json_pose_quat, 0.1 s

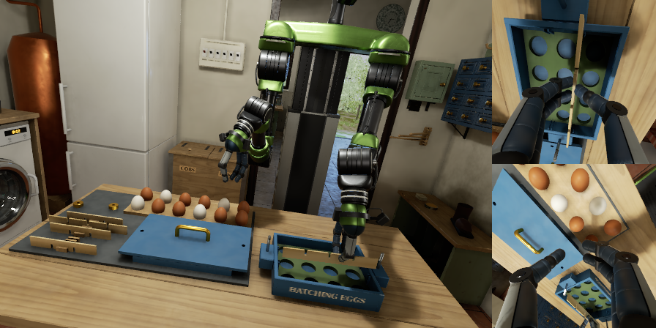R 468 -304 180, 11 -8 -99, -82 56 -14, 25, tips 0 -22 145, 12 20 146, -12 20 146. L 672 22 97, -11 5 -99, 99 1 -11, 0, tips 0 8 145, 12 -8 146, -12 -8 146. Base. Camera 1276 -206 501, -95 -6 -32, -10 99 12
{"right": {"position": [0.468, -0.304, 0.180], "rotation": [0.032, -0.467, 0.882, -0.062], "gripper": 0.025, "thumb": [0.000, -0.022, 0.145], "index": [0.012, 0.020, 0.146], "middle": [-0.012, 0.020, 0.146]}, "left": {"position": [0.672, 0.022, 0.097], "rotation": [0.055, -0.705, -0.707, 0.022], "gripper": 0.000, "thumb": [0.000, 0.008, 0.145], "index": [0.012, -0.008, 0.146], "middle": [-0.012, -0.008, 0.146]}, "base": [0.000, 0.000, 0.000]}

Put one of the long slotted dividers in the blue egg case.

{"right": {"position": [0.467, -0.304, 0.180], "rotation": [0.031, -0.467, 0.882, -0.062], "index": [0.012, 0.021, 0.146], "middle": [-0.012, 0.021, 0.146]}, "left": {"position": [0.672, 0.021, 0.095], "thumb": [0.000, -0.005, 0.138], "index": [0.012, 0.005, 0.140], "middle": [-0.012, 0.005, 0.140]}}
